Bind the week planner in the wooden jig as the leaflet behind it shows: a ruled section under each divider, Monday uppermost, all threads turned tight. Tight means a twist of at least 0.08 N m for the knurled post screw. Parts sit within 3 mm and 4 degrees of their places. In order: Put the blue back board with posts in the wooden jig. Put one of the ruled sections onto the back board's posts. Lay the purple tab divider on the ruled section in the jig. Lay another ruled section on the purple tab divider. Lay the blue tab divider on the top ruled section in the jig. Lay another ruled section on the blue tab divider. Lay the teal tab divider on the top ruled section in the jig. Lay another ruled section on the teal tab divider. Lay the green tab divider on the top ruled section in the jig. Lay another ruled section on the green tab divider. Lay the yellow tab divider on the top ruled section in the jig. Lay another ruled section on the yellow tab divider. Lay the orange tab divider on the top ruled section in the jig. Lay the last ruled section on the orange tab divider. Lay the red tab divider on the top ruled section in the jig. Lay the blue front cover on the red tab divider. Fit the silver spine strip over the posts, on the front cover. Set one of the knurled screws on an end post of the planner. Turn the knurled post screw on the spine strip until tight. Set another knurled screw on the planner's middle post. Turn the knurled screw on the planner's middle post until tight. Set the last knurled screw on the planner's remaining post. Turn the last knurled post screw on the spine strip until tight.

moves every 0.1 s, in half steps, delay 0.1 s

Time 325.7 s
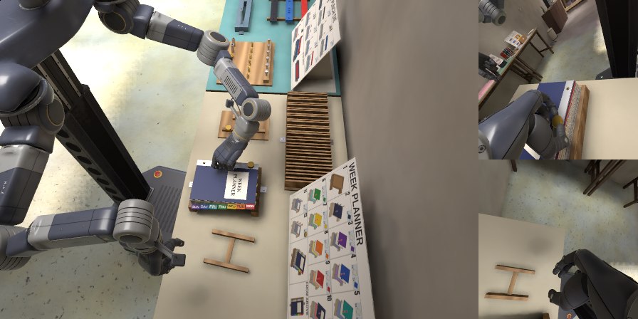C557 R449693307534582546451557434029t514525624i523568626m507569625r490540566l478539559e368649298 L479718387500600500587499549009t520470606i518436607m507455563r490457556l478458551e470661465

L497502497500606500500
L497502497500606500500e473458383
L495500498502600499500t498492497i502509495
L495500498502564499500t499497499i500503499
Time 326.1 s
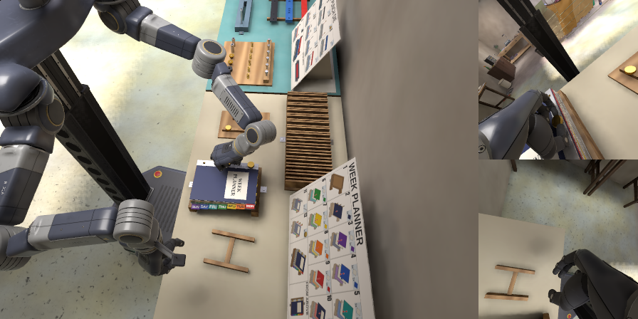C557 R449693307534582546451557434029t514525624i523568626m507569625r490540566l478539559e368649298 L478718387500600499596500474009t520470606i518436607m507455563r490457556l478458551e468652441

L497500497501518502500t500501500i500499500
L497500497500462500500t500503500i500498500
L496500500500416500500t500504500i500497500e527520563
L497500503500396500500
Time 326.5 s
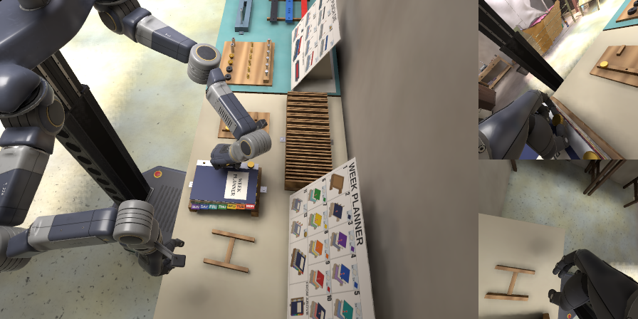C557 R449693307534582546451558434029t514525624i523568626m507569625r490540566l478539559e368649298 L478718387500600500591500459011t520471606i518435608m507455563r490457556l478458551e466651436

L500498504500394500500t499501500m500500502r500501501l500501501
L499496503498394501500m500501505r500501502l501502502e510542612
L497498503498394501500l501502502
L497498503498396501500t499500500m500501505r500502506l500501505
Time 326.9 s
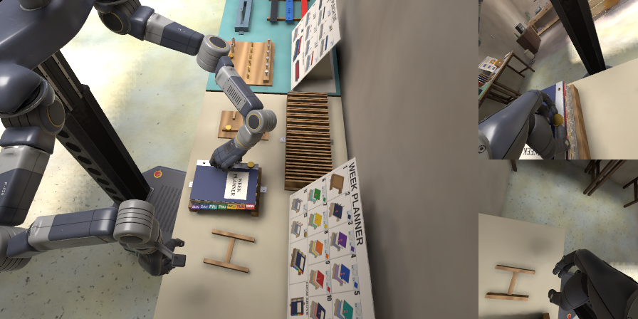C557 R449693307534582546451557434029t514525624i523568626m507569625r490540566l478539559e368649298 L479718387501600500594499535014t519473606i518433607m507456565r490458557l478460552e470659459

L498498501498396501500m500500505r500501504e474542598
L499498503498398501500t499500500m500500505l500500503
L497498503498402501500r500500502l501500502
L497500503500408500500m499500502
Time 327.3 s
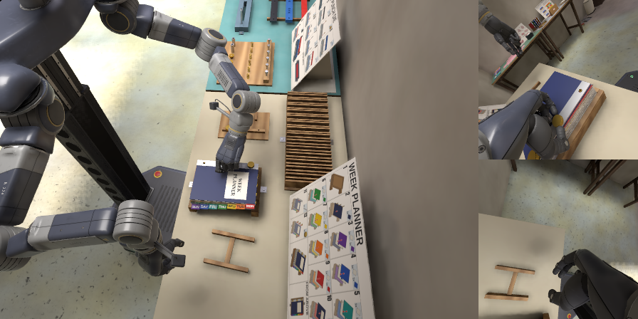C557 R449693307534582546451557434029t514525624i523568626m507569625r490540566l478539559e368649298 L479718387500600501542499591014t518473606i518433607m507456572r490459562l478461557e466668481

L497500503500412500500r500500502l500500502
L496498502498412501500m500500501r500500502l500500502
L498498501497410499500r500500502e470538496
L499500503500408500500
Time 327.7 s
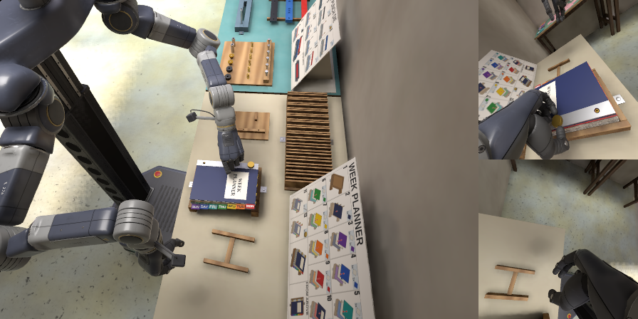C557 R449693307534582546451557434029t514525624i523568626m507569625r490540566l478539559e368649298 L479718387499600500476500597013t518473606i518433607m506457574r490459564l478461559e459675489

L499500503502402499500r500501501
L499500503502396499500t500496501i500504501e475538430
L497500503502394499500
L498500505502404499500i500505500e496510416
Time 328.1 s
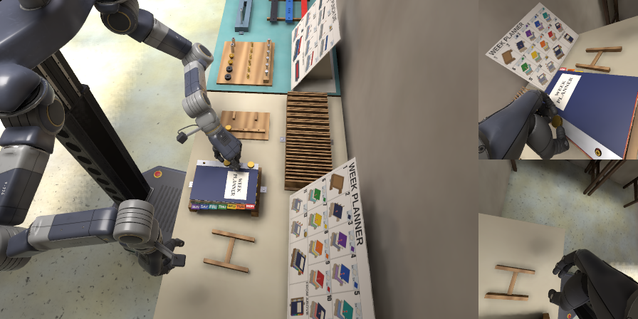C557 R449693307534582546451557434029t514525624i523568626m507569625r490540566l478539559e368649298 L479718387499600499417500556012t518473606i518434608m506457574r490460566l479461560e452684480

L497502503502440499500t500500499i500501499
L500502504502488499500t500494497i501507496m500500498r500499498l500500498
L500500504503546501500t501489494i502512493m500500497r500500497l501500497
L500500504503586501500t501486494i503513493m500500497r500500497e507488574
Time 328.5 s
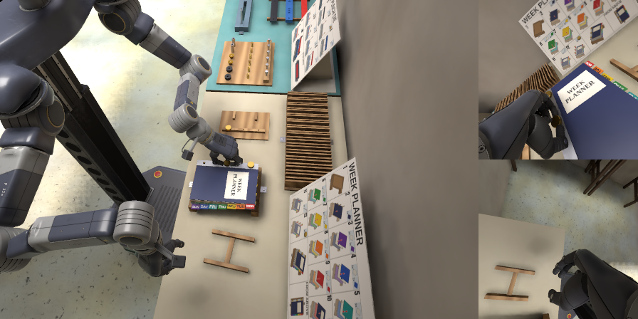C557 R449693307534582546451558435029t514525624i523568626m507569625r490540566l478539559e368650298 L479718387500600499401500516008t518470606i518437608m506457574r490460565l479461559e451686469

L500500504500604500500t501485493i503515492m500500497r500500497l501499497
L500500504500606500500i503515493m500500497r500500497e525462574
L501500502499602498500i502514493m500500497r500500497l500500498
L501502502500598500500t500487494m500500497r500500497l500500498
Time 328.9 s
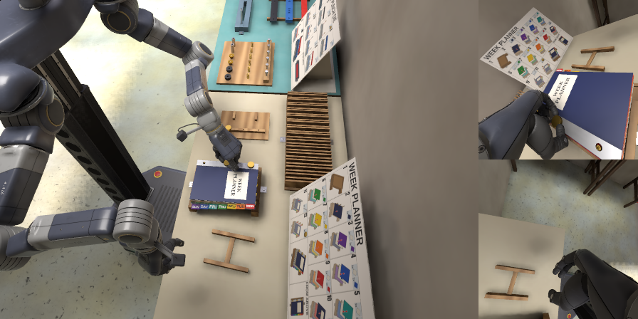C557 R449693307534582546451557434029t514525624i523568626m507569625r490540566l478539559e368649298 L478718387499600501435499576008t519470606i518437608m507456570r490460561l479460555e454681484

L501502502500596500500t500487494i501512494m500500497l500500498
L501502502500594500500t500488494m500500497r500499498l500499498
L503502501498592501500t500488495m500500497r499499498l500499498
L503502501498594501500i502511495
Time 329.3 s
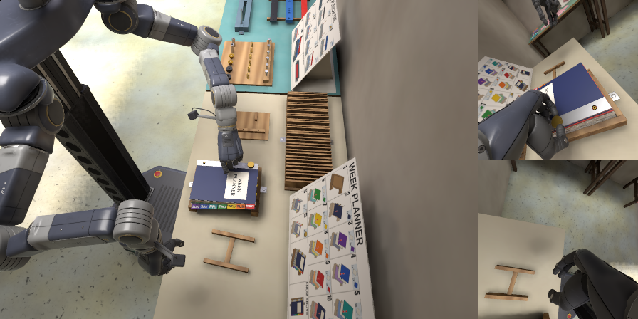C557 R449693307534582546451557434029t514525624i523568626m507569625r490540566l478539559e368649298 L478718387500600501501499600008t519470606i518437608m507456566r491460558l479460553e463670488

L502502499498598501500t499489495m500499498r500499499l500499499
L502502499500602500500
L501502497500606500500m500499499r500498499
L501502497498608501500e519450383
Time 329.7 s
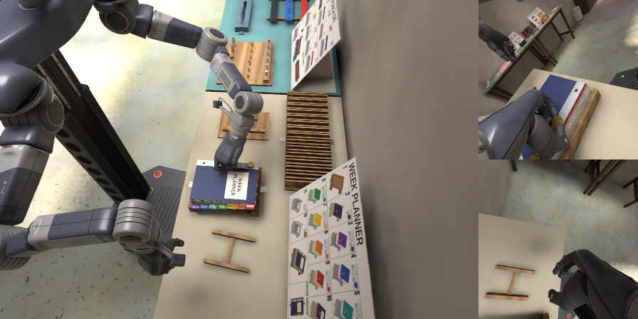C557 R449693307534582546451557434029t514525624i523568626m507569625r490540566l478539559e368649298 L478718387500600501567499574009t519470606i518437608m507456563r490459557l478458551e469664474

L499502498498606501500
L498500496500606500500
L498500496500606500500
L497500497500606500500
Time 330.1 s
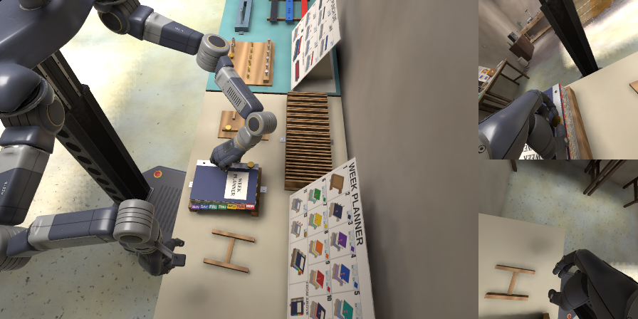C557 R449693307534582546451557434029t514525624i523568626m507569625r490540566l478539559e368649298 L478718388500600500600500505009t519470606i518437608m507455563r490457556l478458551e470655450

L497500497500588500500t499494498i501506498
L496500495501548502500t500499500i500501500
Lt500502500i500499500
Lt499503500i499497500
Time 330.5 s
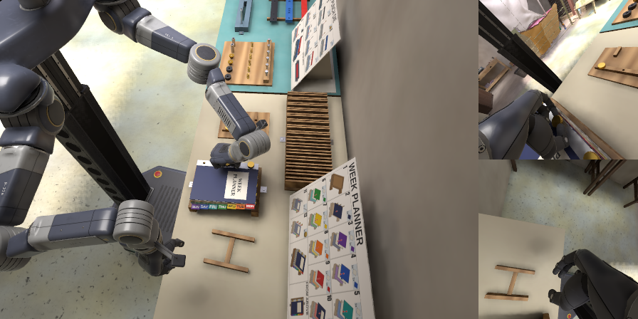C557 R449693307534582546451557434029t514525624i523568626m507569625r490540566l478539559e368649298 L478718388500600501586501448009t520470606i518437608m507455563r490457556l478458551e465650434

Lt499504501i499497500
L496498502t500502500i500498500
hold
Lt499500500m500501503r500501502l500501501
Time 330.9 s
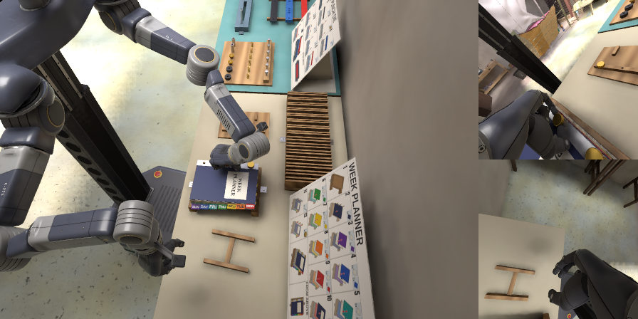C557 R449693307534582546451557435029t514525624i523568626m507569625r490540566l478539559e368649298 L478718387500600500585501447014t519473607i517433608m507455563r490457556l478458551e464650433

Lm500501507r500502504l500500503
Lt498500500m500502507r500501503l500501503
L498498505m500500506r500501506l501502506
Lm500500505
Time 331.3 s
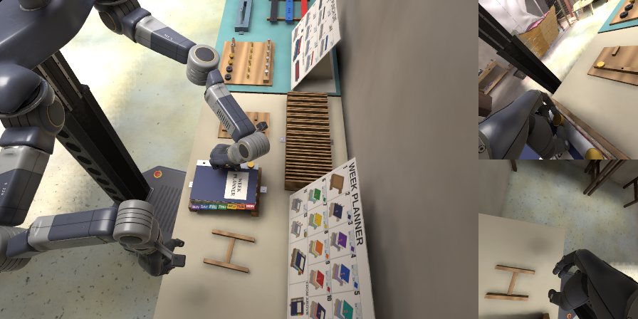C557 R449693307534582546451557434029t514525624i523568626m507569625r490540566l478539559e368649298 L478718387499600500585501447013t518473607i517433608m507457570r490459560l478459554e464650433

Lr500501505l500500503
Lr500500502l500500502
L497498503r500500502
L497498503499496498500
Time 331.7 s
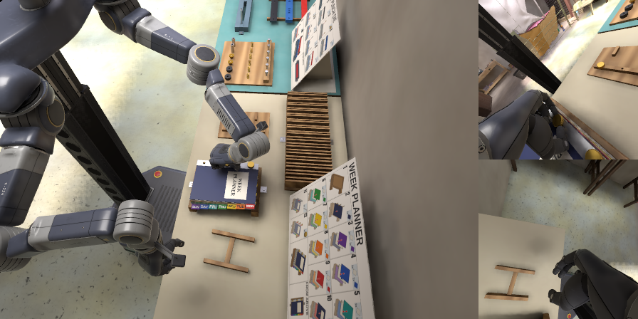C557 R449693307534582546451557434029t514525624i523568626m507569625r490540566l478539559e368649298 L478718387499600500585501447013t518473607i517433608m507457574r490460565l478461559e464650434

L497498503499460498500m500500501e516502530
L499500503498420501500
L500500504498398501500
L500500504498394501500e524536610
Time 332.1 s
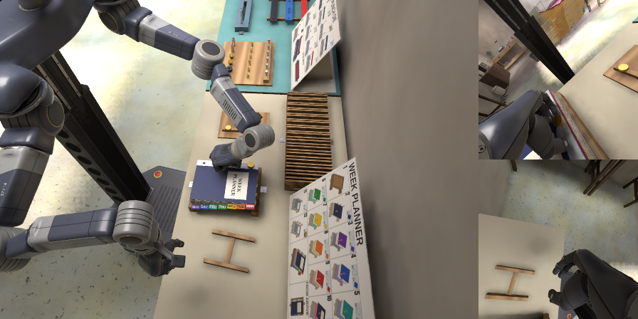C557 R449693307534582546451558435029t514525624i523568626m507569625r490540566l478539559e368649298 L478718387500600500599500484013t518473607i517433608m507457574r490460566l479461559e468652441

L500498504498394501500
L499498503498394501500
L499498503498394501500e487544610
L499498503498394501500
